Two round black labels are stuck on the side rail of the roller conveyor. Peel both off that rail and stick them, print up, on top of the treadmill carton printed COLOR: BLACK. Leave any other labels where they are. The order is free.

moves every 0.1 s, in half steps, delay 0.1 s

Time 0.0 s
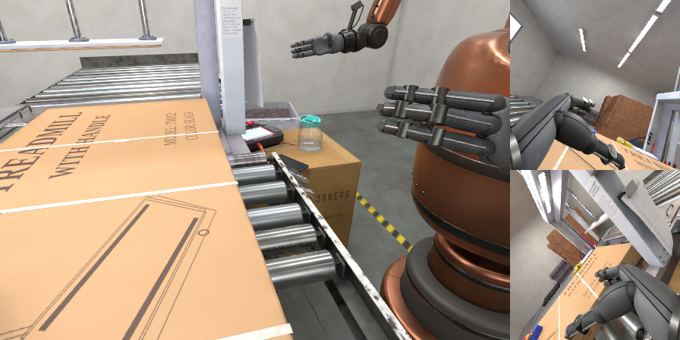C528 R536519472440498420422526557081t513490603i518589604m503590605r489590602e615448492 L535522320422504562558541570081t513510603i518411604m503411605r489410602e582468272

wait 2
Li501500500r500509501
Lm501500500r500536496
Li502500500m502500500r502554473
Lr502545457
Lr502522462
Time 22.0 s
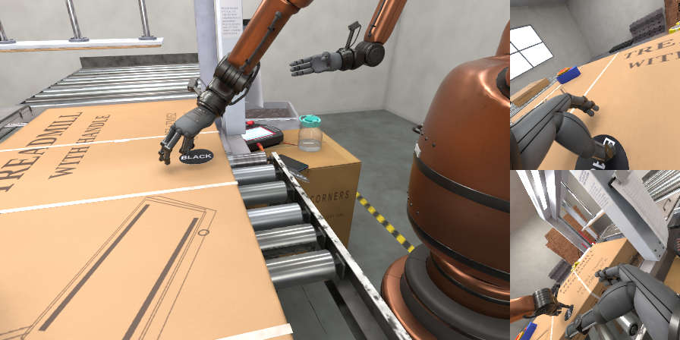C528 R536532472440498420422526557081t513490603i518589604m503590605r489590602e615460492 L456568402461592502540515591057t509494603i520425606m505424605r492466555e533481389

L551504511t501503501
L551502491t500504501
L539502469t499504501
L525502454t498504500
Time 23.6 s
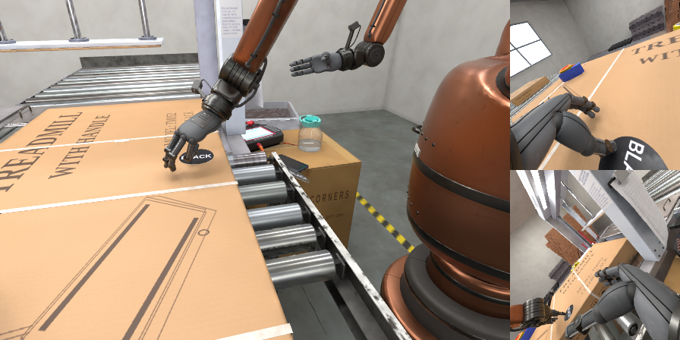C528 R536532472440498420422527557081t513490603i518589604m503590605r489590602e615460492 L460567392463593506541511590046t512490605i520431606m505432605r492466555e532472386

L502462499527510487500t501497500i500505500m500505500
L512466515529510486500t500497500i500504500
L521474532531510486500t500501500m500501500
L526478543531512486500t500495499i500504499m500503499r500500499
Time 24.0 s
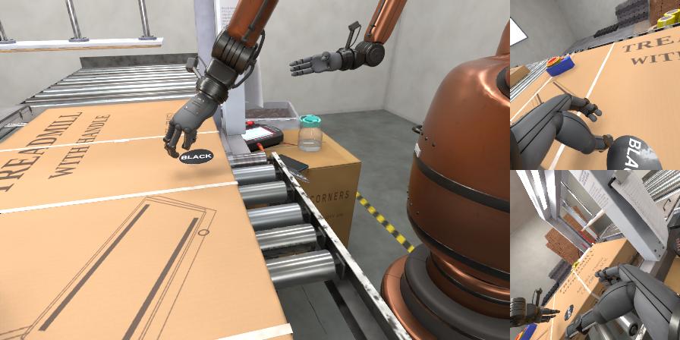C528 R536532472440498420422526557081t513490603i518589604m503590605r489590602e615460492 L462560395473592528548488587033t513485605i520439606m505438605r492466555e531461376

L529480546531512486500t500499500i500501500m500501500r500500501
L533482547532512487500t500498500i500499500
L535484547532512487500m500499500r500500501
L539486546532514487500
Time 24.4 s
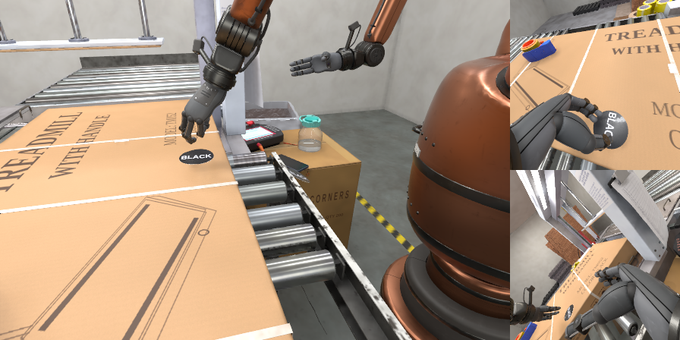C528 R536532472440498420422526557081t513490603i518589604m503590605r489590602e615460492 L469555406485585551553463576031t513483604i520440605m505439605r492466556e532454368

L542490543532514487500
L548494539532514487500
L551500536532514487500
L556508533532512487500
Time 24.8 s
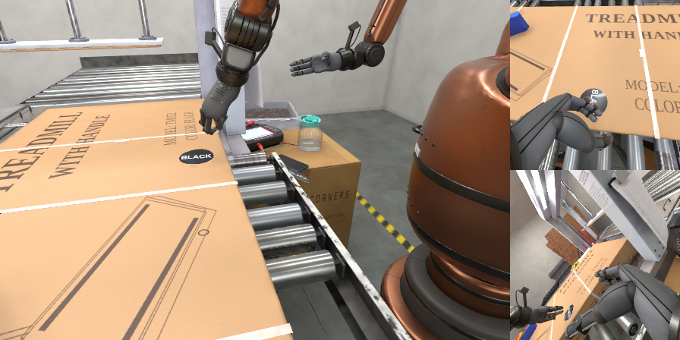C528 R536532472440498420422526557081t513490603i518589604m503590605r489590602e615460492 L479553416499570571556442559031t513482604i520439606m505439605r492466556e531451360

L559516528534512487500
L564522522534512487500
L569530519531510486500
L574536516531506486500e491522504
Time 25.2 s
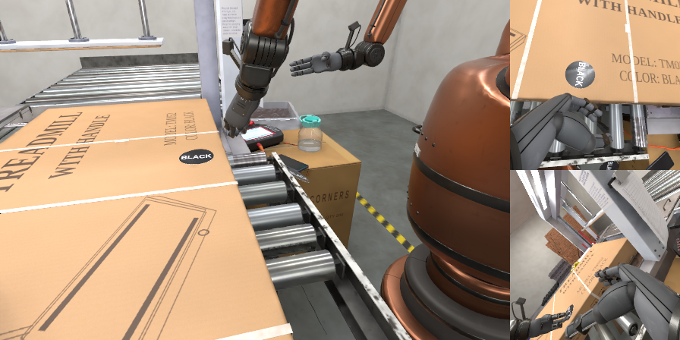C528 R536532472440498420422526557081t513490603i518589604m503590605r489590602e615460492 L492556422512550586554424537031t513482604i520439606m505439605r492466556e530454354

L576540513533504485500e487534506
L573544512533500485500
L577548509533496483500
L574550507531492486500
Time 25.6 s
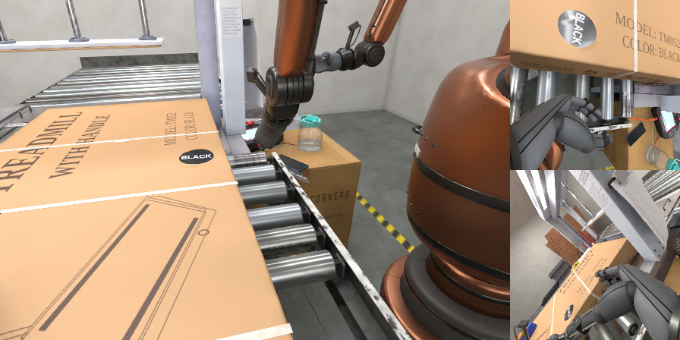C528 R536532472440498420422526557081t513490603i518589604m503590605r489590602e615460492 L509565426517526595545412516031t513482604i520439606m505439605r492466556e527461356

L573552510529486486500
L571558512527480487500
L570566515524478490500
L568574515518474491500
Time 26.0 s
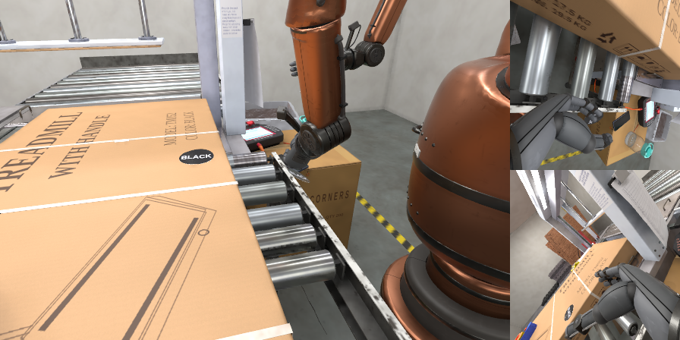C528 R536532472440498420422526557081t513490603i518589604m503590605r489590602e615460492 L525577429507503600535406500031t513482604i520439606m505439605r492466556e523479358

L564580516511472493500
L562586515503472495500
L561586513497474497500e529610525
L552572509495480497500e530588521
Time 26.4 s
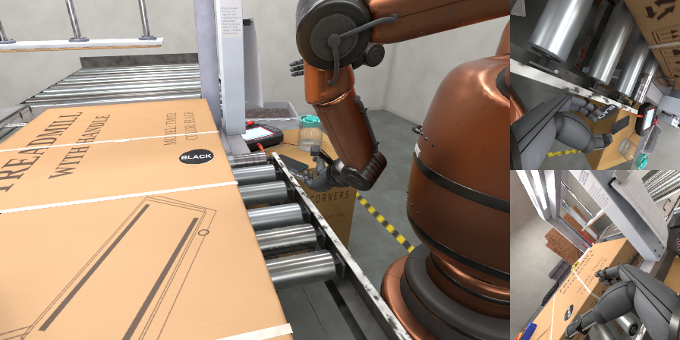C528 R536532472440498420422526557081t513490603i518589604m503590605r489590602e615460492 L538595432486496599530405501031t513482604i520439606m505439605r492466556e525504364

L538556504494486500500
L521532503496492499500
hold
L500500500
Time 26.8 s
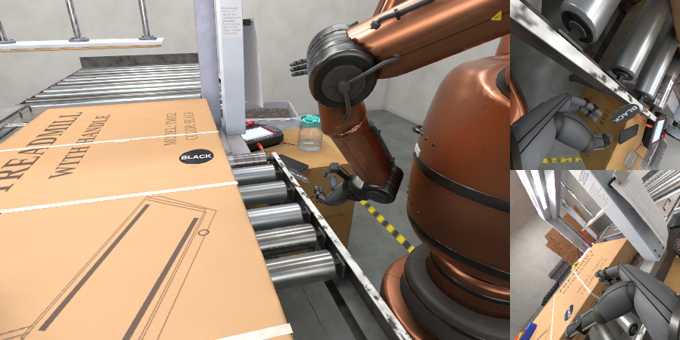C528 R536532472440498420422526557081t513490603i518589604m503590605r489590602e615460492 L544605433477500597529404507031t513482604i520439606m505439605r492466556e531519367

hold
L500500500
L486508510
L472520520
L465524532
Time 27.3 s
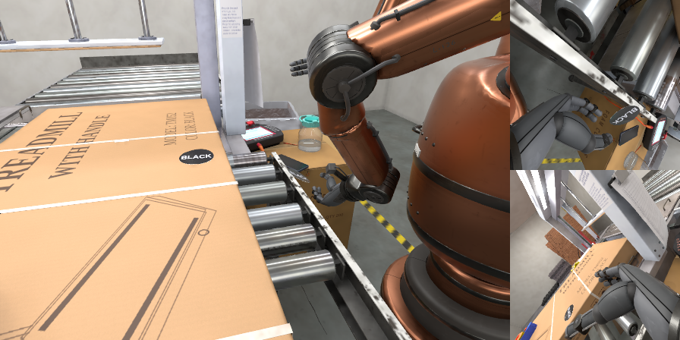C528 R536532472440498420422526557081t513490603i518589604m503590605r489590602e615460492 L542607435477500597529404507031t513482604i520439606m505439605r492466556e531519368

L466522542t500496500i500505500m500504500
L474514544498500501500i500502500m500501500r500500499
L484506540i500504500m500503500
L492502531t500497500
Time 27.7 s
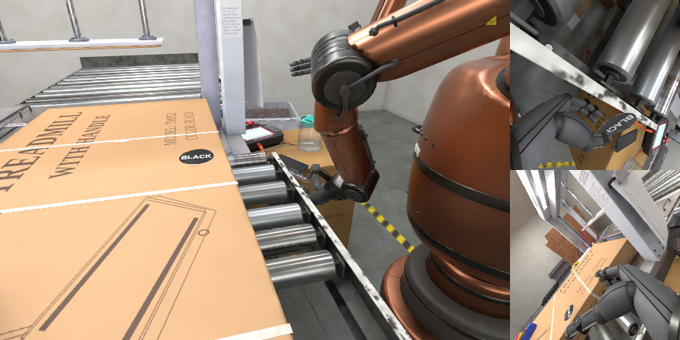C528 R536532472440498420422526557081t513490603i518589604m503590605r489590602e615460492 L536611443477500597529405507026t513479604i520442606m505441605r492466556e533521372

L495498522t500499500m500503500
L497498513t500496499i500503499m500501500
Lt500501500i500500499m500501500
Lt500501500i500499500
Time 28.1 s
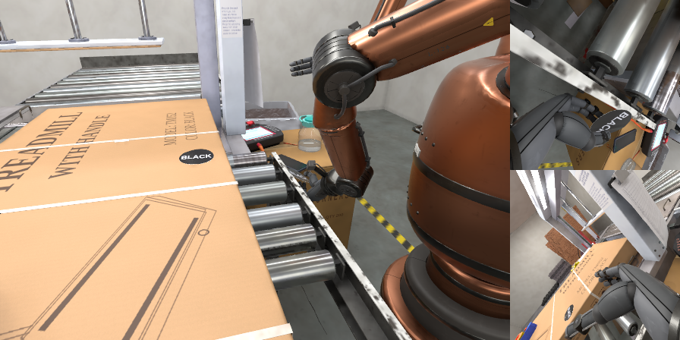C528 R536532472440498420422526557081t513490603i518589604m503590605r489590602e615460492 L535611448477500597529404507020t513477604i520445605m505443605r492466555e534521376

Lt500497500i500503500m500504500
Lt500496500
Lt500496500i500504500m500504500
Lt500496500i500504500m500504500
Li500504500m500504500
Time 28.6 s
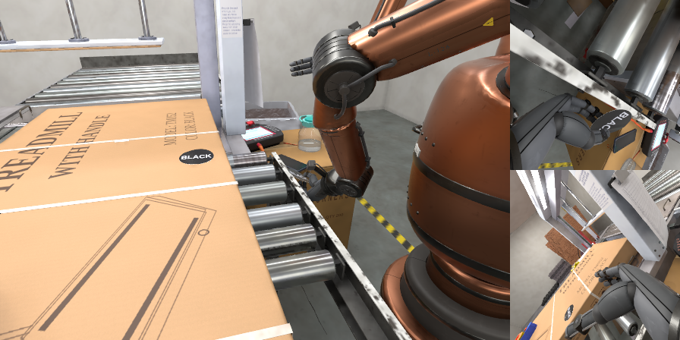C528 R536532472440498420422526557081t513490603i518589604m503590605r489590602e615460492 L535611448477500597529405507014t513474604i520447605m505447605r492466555e534521376

Lt500496500i500504500m500504500
Lt500496500i500504500m500505500
Lt500496500i500504500m500505500
Lt500496500i500504500m500505500
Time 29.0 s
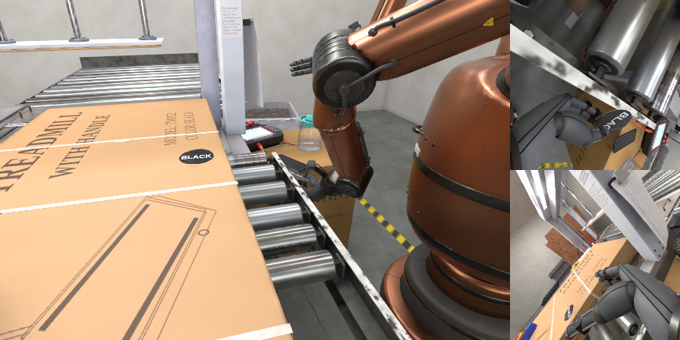C528 R536532472440498420422526557081t513490603i518589604m503590605r489590602e615460492 L535611448477500597529405507006t513470604i520452605m505452605r492466555e534521376

Lt500496500i500505500m500505500
Lt500496500m500499500
Lt500499500i500501500m501500500
Lt500496498i499502499m500502499
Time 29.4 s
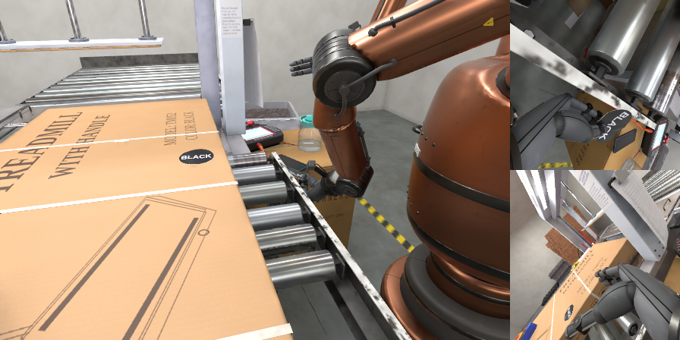C528 R536532472440498420422526557081t513490603i518589604m503590605r489590602e615460492 L535611448477500597529405507000t513467605i520456606m505456605r492466555e534521376

Lt500492496i498504498m500506497r500500498
Lt501490496i498505498
Lr500500497
Li499506497
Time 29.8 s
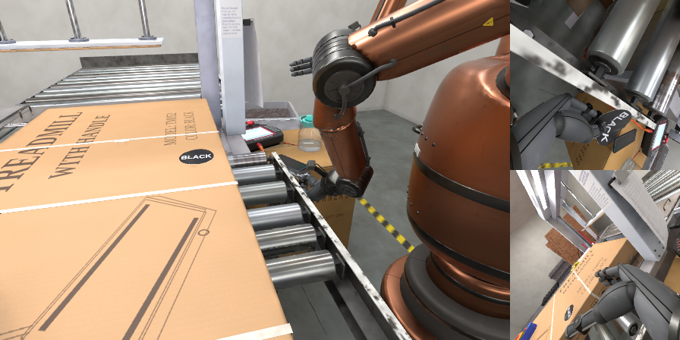C528 R536532472440498420422526557081t513490603i518589604m503590605r489590602e615460492 L535611448477500597529405507000t513465604i520456605m505458604r492466554e534521376

L499498498r500500498
Lr500500498
hold
Li498506498r500500498
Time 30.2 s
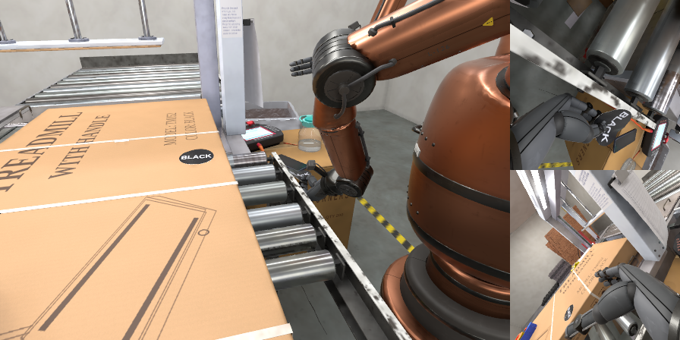C528 R536532472440498420422526557081t513490603i518589604m503590605r489590602e615460492 L535611448477501597529404507000t513464603i520456605m506458604r492466551e534521376

hold
Lr500499498
hold
L502490499502500493500
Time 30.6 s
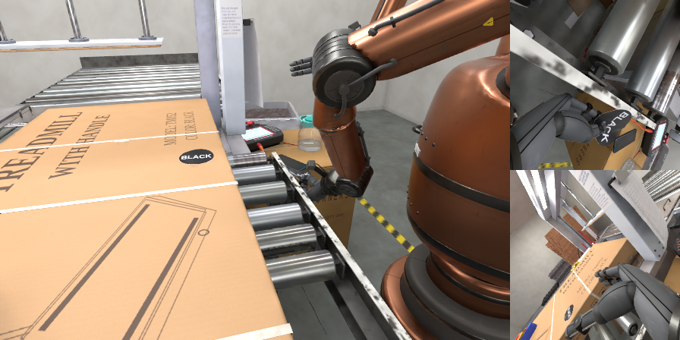C528 R536532472440498420422526557081t513490603i518589604m503590605r489590602e615460492 L535611448477501597529404507000t513464604i520456605m506458604r492466549e534521376

L502478499504500484500
L504466499506500476500m499503499r500499499
L504458499508500469500
L497448495507500471500t499491497m500501500
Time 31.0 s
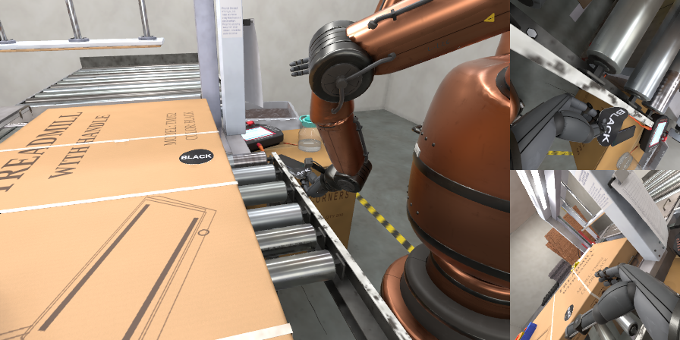C528 R536532472440498420422526557081t513490603i518589604m503590605r489590602e615460492 L535607448477501597518402505000t515465604i520453606m505459604r492465548e531517373

L486438485503502479500t498495498i499508497m500501499e470442458
L473430474499504490500t498497499i499505498e471430454
L460424467496506499500m500502499
L453422463492506502500t499496499i498505498
